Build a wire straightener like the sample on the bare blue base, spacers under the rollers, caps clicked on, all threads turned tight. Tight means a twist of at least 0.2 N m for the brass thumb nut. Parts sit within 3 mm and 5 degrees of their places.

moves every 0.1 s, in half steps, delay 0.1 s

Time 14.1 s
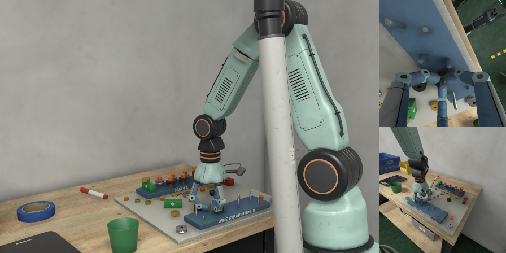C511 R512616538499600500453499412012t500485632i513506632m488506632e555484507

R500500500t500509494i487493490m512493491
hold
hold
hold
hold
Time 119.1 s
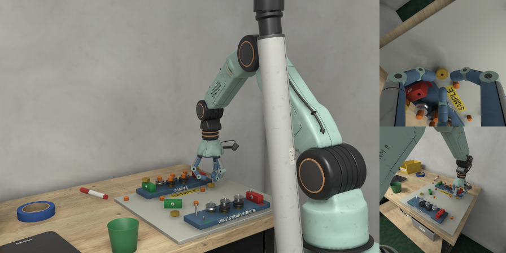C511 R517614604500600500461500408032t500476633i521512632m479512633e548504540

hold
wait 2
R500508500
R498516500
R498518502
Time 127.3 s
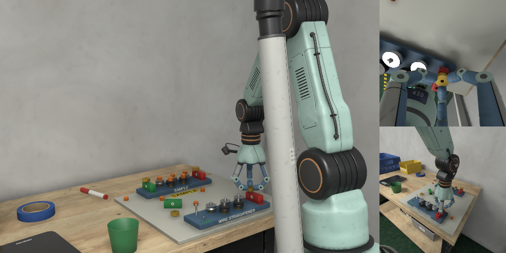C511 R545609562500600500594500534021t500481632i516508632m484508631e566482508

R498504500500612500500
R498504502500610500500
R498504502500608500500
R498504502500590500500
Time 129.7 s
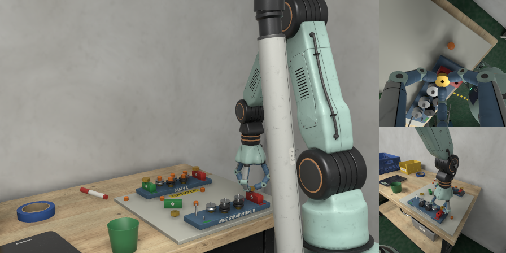C511 R545609562500600500559500419025t500478632i518510632m482509632e566482508

R500502500500420500500m499501500
R500502500500400502500i501501500m499502500
R500500502500392502500m499502501
R500500502500390500500
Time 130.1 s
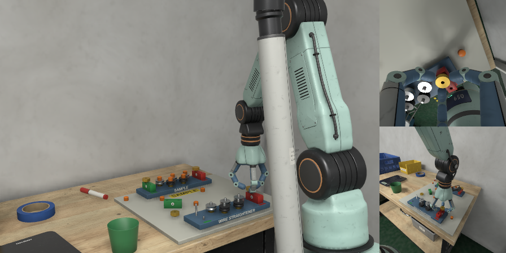C511 R545610562500600500593500463030t500476632i520511632m480510632e566482508

R498500500500390500500
R498500500500392500500
R500500500500392500500i500501501
R502502500500392502500
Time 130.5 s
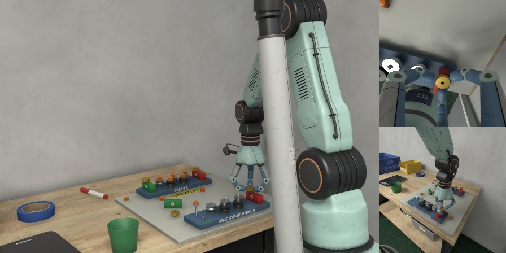C511 R545610562500600500590500543032t500476632i520511632m479512633e566482508

R502502500500392502500
R500500500500392500500
R498500500500388500500
R500500500500390500500
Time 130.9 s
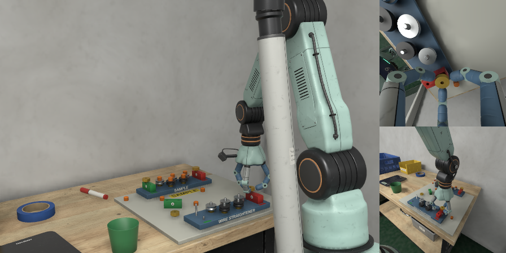C511 R545610562500600500531500595032t500476632i521512633m479512633e566482508

R500500500500390500500
R500500500500388502500
R500500500500392502500
R500500500500390500500
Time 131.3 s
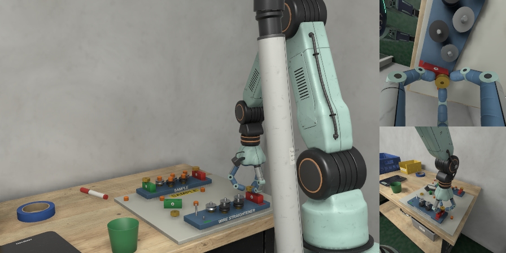C511 R545610562500600500451500587032t500476632i521512633m479512633e566482508

R500500500500390500500
R500500500500390500500
R500500500500392500500
R500500500500390500500
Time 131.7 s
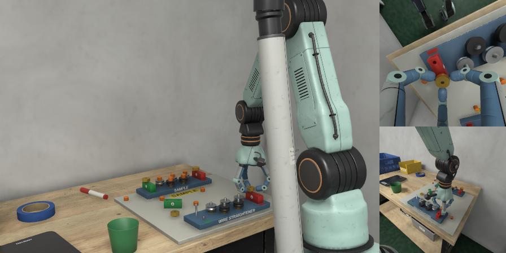C511 R545610562500600500403500523032t500476632i521512633m479512633e566482508

R500500500500390500500
R500500500500390502500
R500500500500390502500
R500500500502390500500
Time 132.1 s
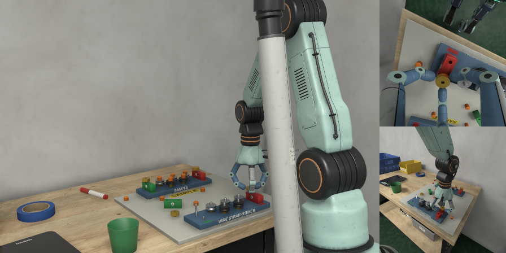C511 R545610562500600500417499444032t500476632i521512633m479512633e566482509

R500500500502392500500
R500500500500394500500
R500500500500410500500
R500500500500434500500t500505501i495497500m505498500
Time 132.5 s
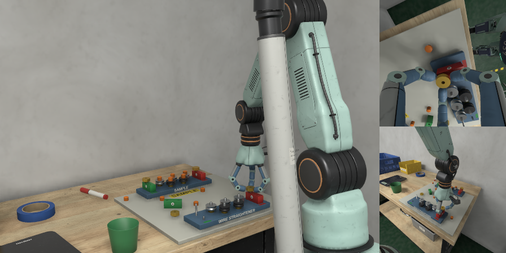C511 R545610562500600500484500401032t500476632i521512633m479512633e566482508

R500500500500464500500
Rm505498500
Rt500504500i500499500m504497500
R500500502500508500500t500499499i498499498m501499499
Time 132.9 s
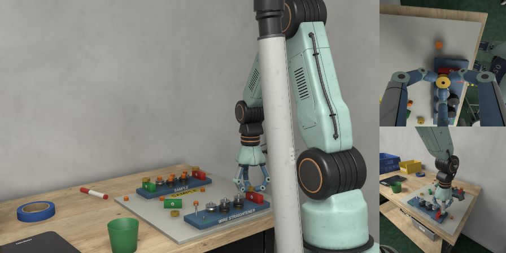C511 R545610562500600500514500401024t500480633i517511634m483510633e566482508

R500500500500528500500t500503497i493496495m506496496
R500500500500552500500t500505495i488493492m510494492
R500500502500580500500t500506496i489494493m509494493
R500500502500600500500i490495494
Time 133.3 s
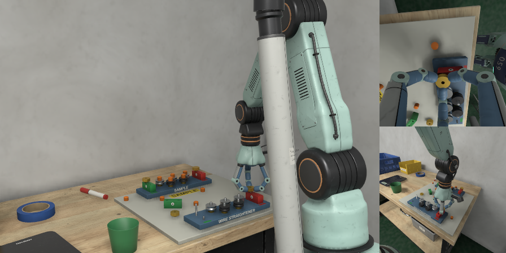C511 R545610562500600500494500400022t500481632i517509632m484510632e566482508

R500498502500610500500t500506497i489495494m510494494
R500498502500610500500t500507497i487494493m511493493
R500498502500612500500t500508496i486493491m512492492
R500498502500610500500
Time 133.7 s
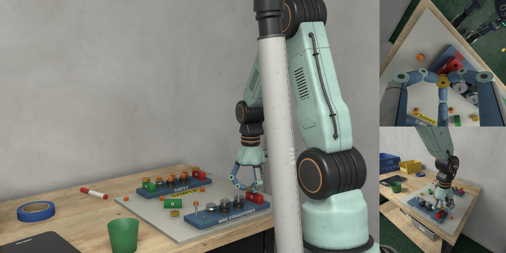C511 R545610562499600500425500434021t500481632i517509632m485509632e566482508

R500500502500610500500
R500500500498612500500
R500498500498610500500i486494491
R500498500500612500500
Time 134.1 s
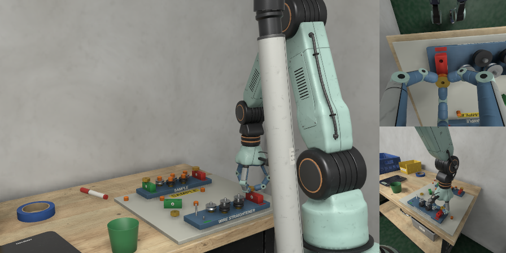C511 R545610562499600500400499510020t500481632i516509632m485509632e566482509

R500498500500612498500
R500500500500612500500
R500500502500610500500
R500498500500612500500
